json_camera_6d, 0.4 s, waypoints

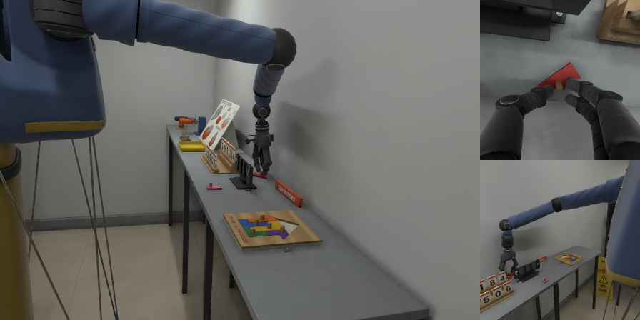R 104 38 1623, 5 94 34, -32 -30 90, 20, tips 0 -22 177, 15 21 178, -15 20 178. Base. Camera 1321, 5 -97 -25
{"arm": {"position": [0.104, 0.038, 1.623], "rotation": [-0.947, 0.150, -0.285, -0.318, -0.304, 0.898], "gripper": 0.020, "thumb": [0.000, -0.022, 0.177], "index": [0.015, 0.021, 0.178], "middle": [-0.015, 0.020, 0.178]}, "base": [0.000, 0.000, 0.000]}

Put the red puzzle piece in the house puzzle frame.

{"arm": {"position": [0.104, 0.038, 1.623], "rotation": [-0.946, 0.153, -0.285, -0.320, -0.305, 0.897], "gripper": 0.017, "thumb": [0.000, -0.018, 0.178], "index": [0.015, 0.018, 0.179], "middle": [-0.015, 0.020, 0.178]}, "base": [0.000, 0.000, 0.000]}
